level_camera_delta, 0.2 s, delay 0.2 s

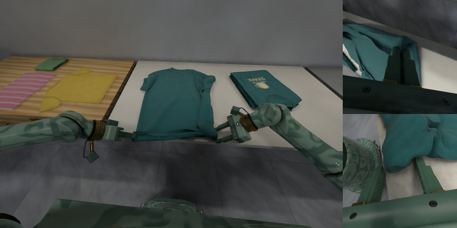R 211 471 249, -62 79 4, 8 1 100, 49. L -165 433 227, 61 75 26, -77 51 38, 3. Base. Camera 487, 0 78 62, 100 0 0

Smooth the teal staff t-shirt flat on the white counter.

R500499500500500500481 L500500500500500500497 B500500500
